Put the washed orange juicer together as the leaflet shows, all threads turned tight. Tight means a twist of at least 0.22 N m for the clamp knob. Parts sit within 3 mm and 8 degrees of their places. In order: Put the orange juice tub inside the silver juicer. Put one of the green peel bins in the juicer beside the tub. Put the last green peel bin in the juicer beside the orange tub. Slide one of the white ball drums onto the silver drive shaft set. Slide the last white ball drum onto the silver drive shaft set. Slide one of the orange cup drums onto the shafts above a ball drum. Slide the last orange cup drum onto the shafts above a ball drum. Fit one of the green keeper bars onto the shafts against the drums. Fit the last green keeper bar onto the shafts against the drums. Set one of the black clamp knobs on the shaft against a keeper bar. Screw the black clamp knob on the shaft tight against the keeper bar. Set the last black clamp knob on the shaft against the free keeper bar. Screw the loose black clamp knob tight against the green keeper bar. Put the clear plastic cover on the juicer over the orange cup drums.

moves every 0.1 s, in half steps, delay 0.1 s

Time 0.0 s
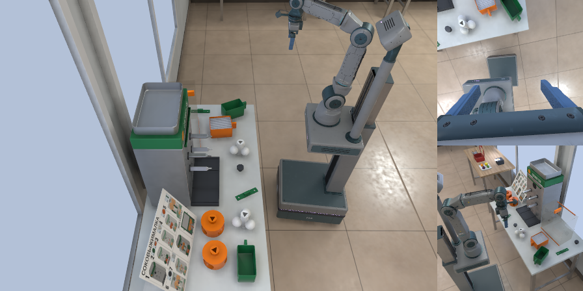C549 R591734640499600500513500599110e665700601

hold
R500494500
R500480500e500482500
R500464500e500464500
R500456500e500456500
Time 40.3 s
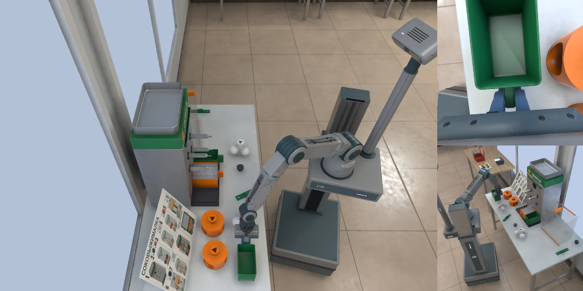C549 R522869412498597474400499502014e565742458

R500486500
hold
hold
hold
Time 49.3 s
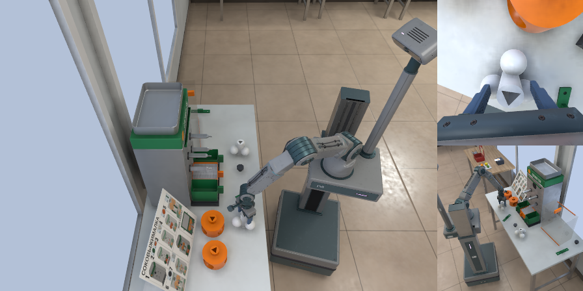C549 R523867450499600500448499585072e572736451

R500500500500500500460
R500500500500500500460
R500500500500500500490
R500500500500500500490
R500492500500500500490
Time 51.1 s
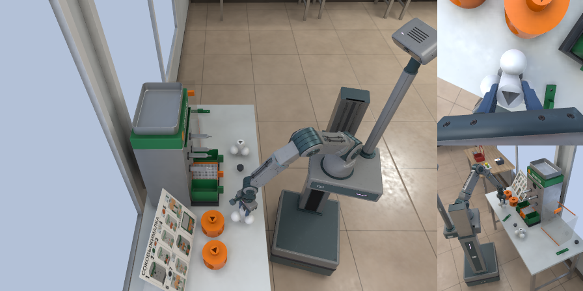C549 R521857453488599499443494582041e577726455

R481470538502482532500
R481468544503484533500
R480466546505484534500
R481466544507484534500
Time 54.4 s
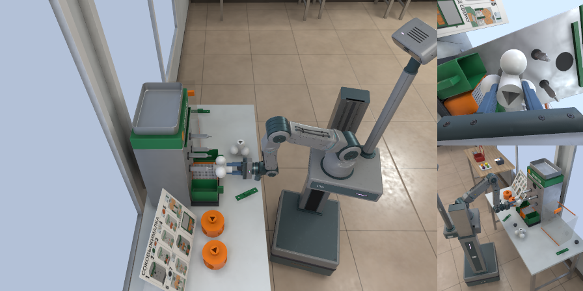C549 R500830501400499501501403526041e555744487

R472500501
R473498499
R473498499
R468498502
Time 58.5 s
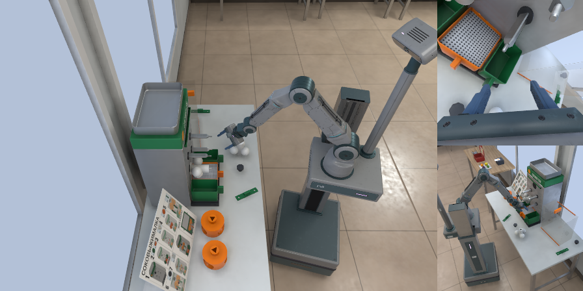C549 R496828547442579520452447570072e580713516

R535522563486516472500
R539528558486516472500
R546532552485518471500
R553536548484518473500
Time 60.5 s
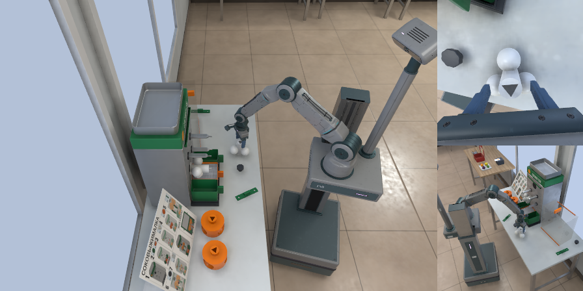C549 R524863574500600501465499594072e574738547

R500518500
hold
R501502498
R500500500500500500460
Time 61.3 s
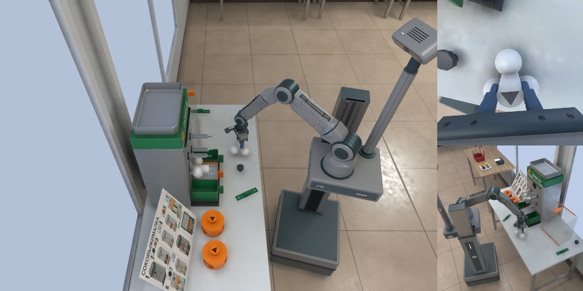C549 R523867574499600501465499594041e573741547

R500486500500500500490
R500472500
R501464498
R500464500
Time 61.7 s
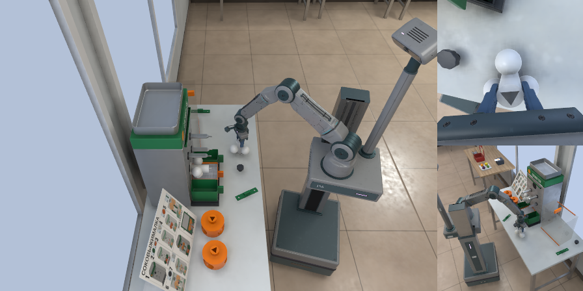C549 R523863574499600501465499594041e574740547

R500476500
hold
hold
hold
hold
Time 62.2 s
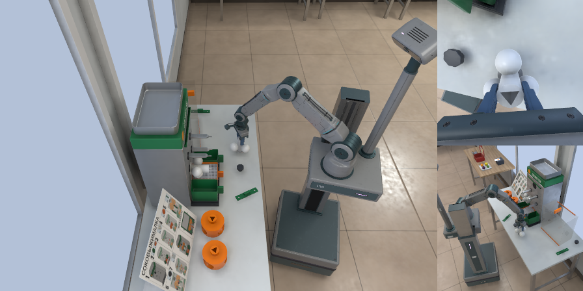C549 R523860574499600501465499594041e575736546

R497492497504498508500
R494486494509496516500
R490478486515494524500
R488474481518490527500
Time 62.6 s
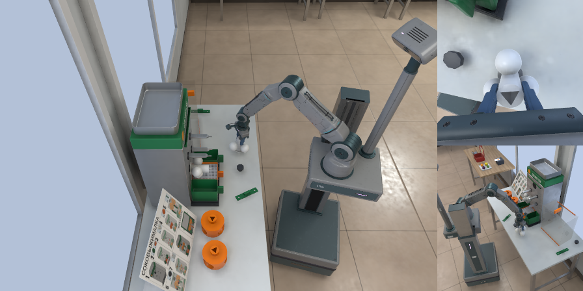C549 R522858573491599506463492593041e576733545

R484472478517490529500
R484472478517490531500
R484472473515490531500
R486472472515488531500
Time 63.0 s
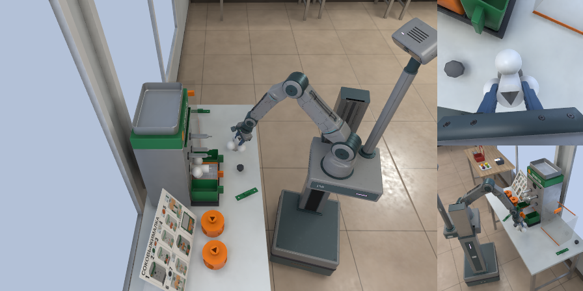C549 R519852568468593517460471587041e579725538

R486472472514488532500
R486470472514490532500
R485470471514490532500
R485468471514488532500
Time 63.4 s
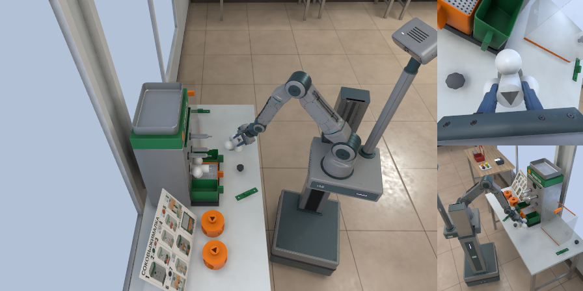C549 R516846562445581523463452580041e580720532

R486470472514486532500
R489470471512486532500
R488470468512486532500
R486472466510486533500e492514510
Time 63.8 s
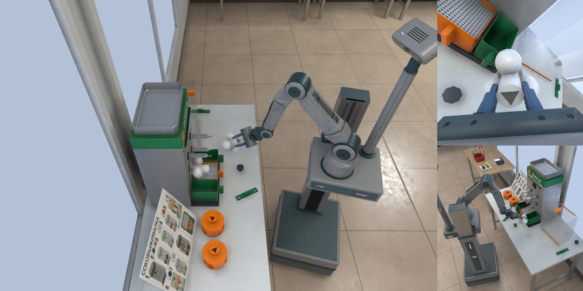C549 R513840555426563523468437570041e579719530

R486474466510486533500e488522515
R486476466510486533500
R484480467510484533500
R484484467510484533500
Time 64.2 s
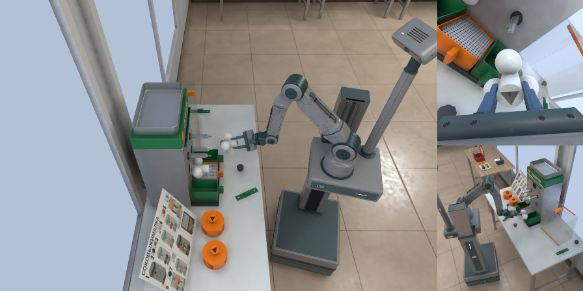C549 R510834548411541518478425562041e577723532

R484486467510486533500
R484486461510484533500
R485486457510484533500
R488488460508484532500e472556514
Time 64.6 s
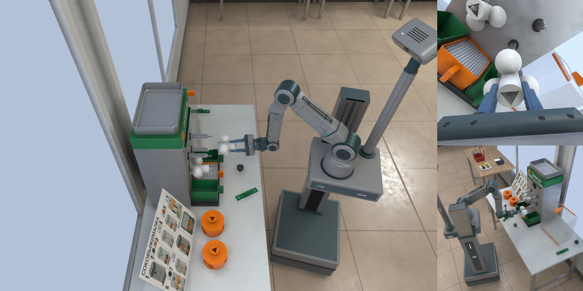C549 R506831540402517509490417554041e570733534

R491492470505488527500e478548514
R493494483504490518500e487534508
R497496490503494510500
hold
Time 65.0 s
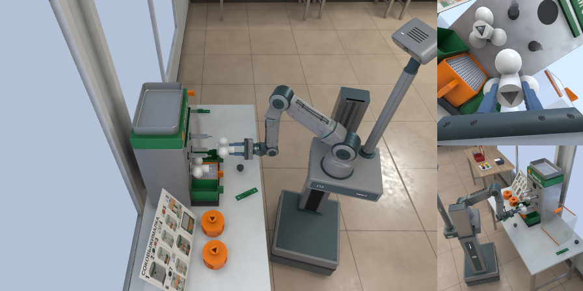C549 R504830534400500501500414550041e566742536

hold
R500498500499500502500
hold
hold
R489500501
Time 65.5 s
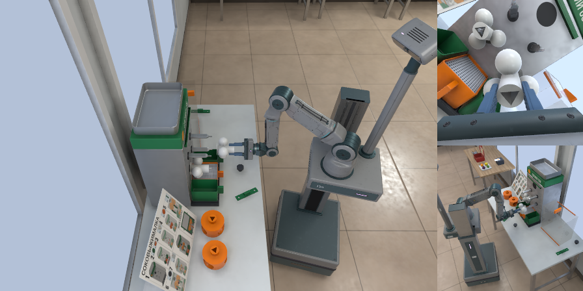C549 R504830534400499501501414550041e565743536

R479500499
R473500499
R472498501
R474498502
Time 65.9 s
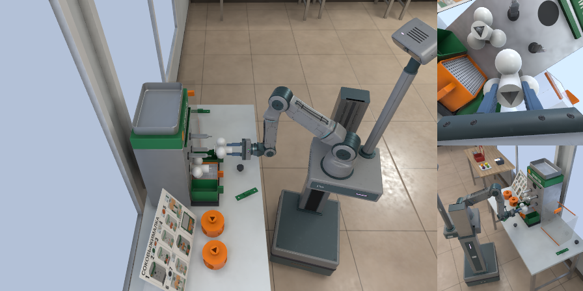C549 R501830534400499501501414550041e565743535

R472498501
R473500499
R471498498
R468498500
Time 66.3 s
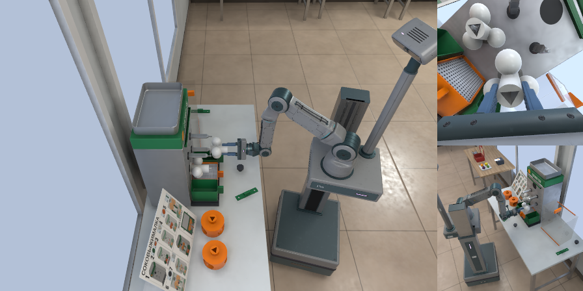C549 R494830534400499501501414550041e564744534

R461498501e496506499
R455500501e494508498
R451500500e493510495
R449498499
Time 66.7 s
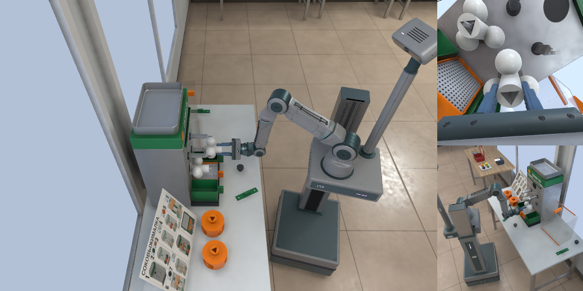C549 R486830534400499501501414550041e563745533

R449498499502500501500
R455500501
R462500500
R472498501
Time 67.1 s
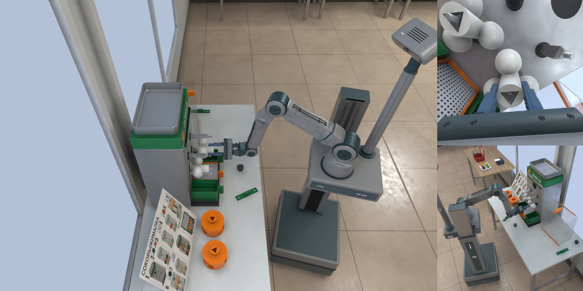C549 R475830534400499501501413550041e561747531

R481498500
R491498501
hold
hold
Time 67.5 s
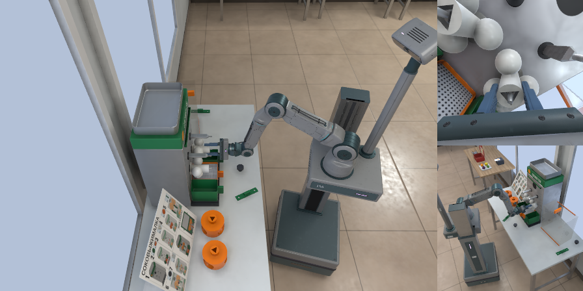C549 R471830534400499501501413550041e560749530

hold
hold
hold
R499500502
hold
hold
R499500502500500500531
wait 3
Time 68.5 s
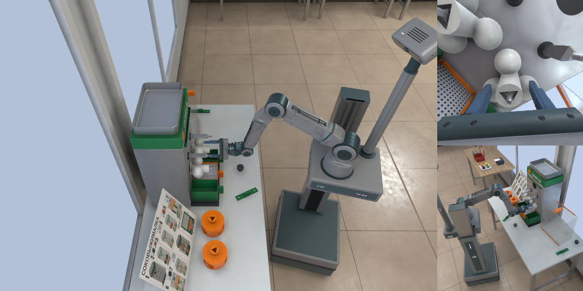C549 R470830535400499501501413550072e560748530

R515500499
R543500498e509488510
R558498492501500496500e514474507
R555494481506496487500e517458493
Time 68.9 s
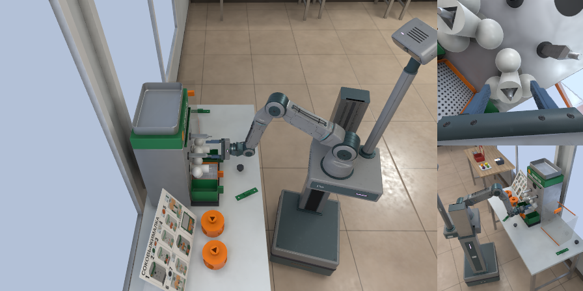C549 R475830534400499501501413550072e561747531

R542490459512494479500e518442472
R530488436514492473500
R522488423515490469500
R522488419517488468500
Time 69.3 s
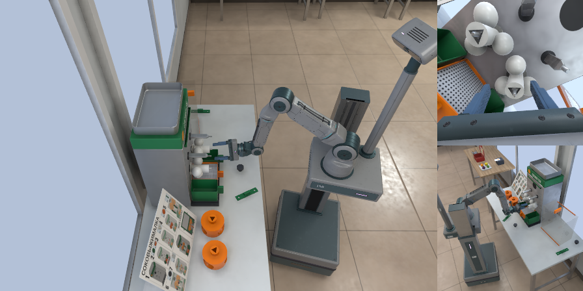C549 R484828526401514498487411543072e564736526

R524490419516488467500
R524492417516490467500e535438440
R521496416516490467500
R514500416516488467500
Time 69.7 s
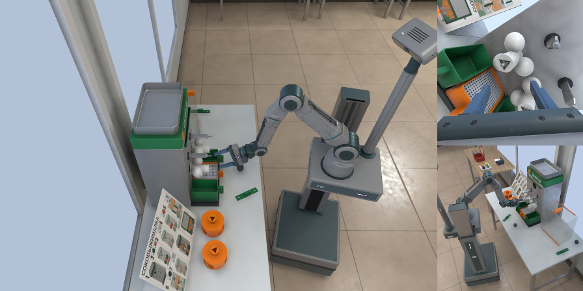C549 R489826509408538493462413530072e571721512

R507508418514488467500
R501514424514488467500
R495518428514488467500
R492524432512490466500
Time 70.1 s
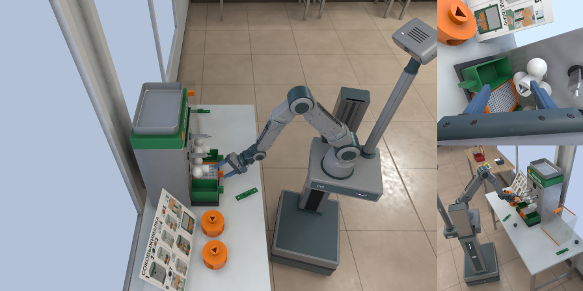C549 R491827491420560491440422517072e576714499

R489526433512490466500
R489528435512488466500
R486528436512488466500
R486528438512488466500
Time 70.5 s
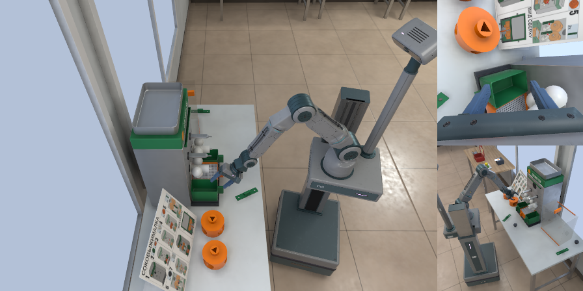C549 R488833476439579491421439505072e575716488

R487530439510488465500
R489530441510488465500
R488528443510486465500
R489526441509486467500e464560469
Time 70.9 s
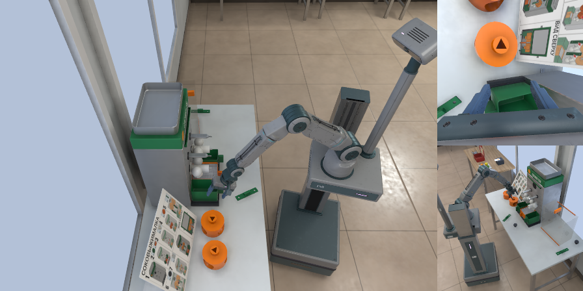C549 R485839463462592494408461493072e568724481

R488526443509488467500
R489524441510488465500
R490522448507488468500
R494518462504490476500
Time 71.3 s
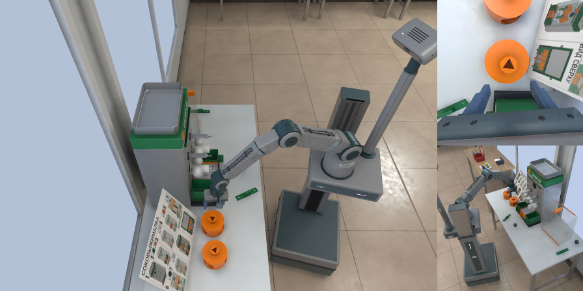C549 R482845450487599498403487482072e560740474

R497510478503494486500
hold
R501500498
hold
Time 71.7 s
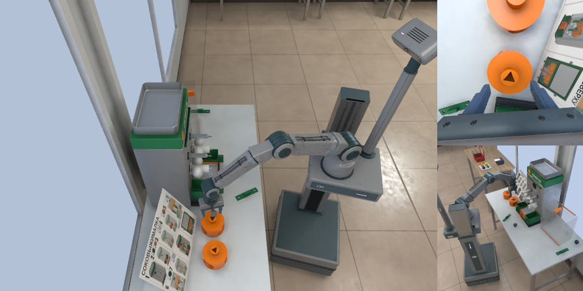C549 R481847444499600500403499477072e556750471

hold
R499526502
R501552503
R501562503
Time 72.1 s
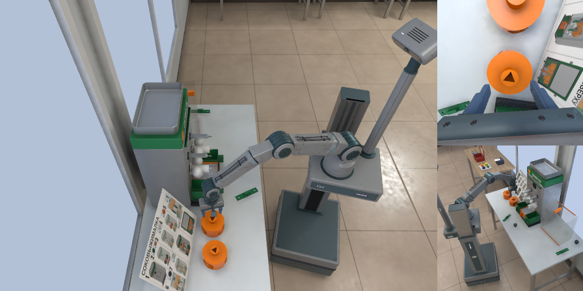C549 R482849444499600500403499477072e556751471

R500554500
R500542500
R500534500
R500524500
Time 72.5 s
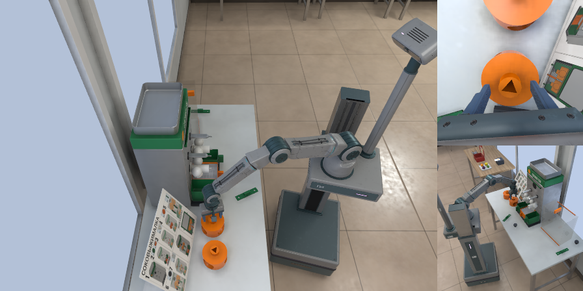C549 R481861445499600500403499477072e553759470

R500516500
R500508500
hold
hold
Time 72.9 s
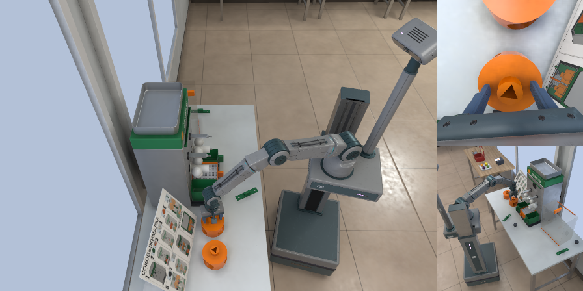C549 R481865445499600500403499477072e553762470

R500500500500500500460
R500500500500500500460
R500500500500500500460
R502498501500500500460
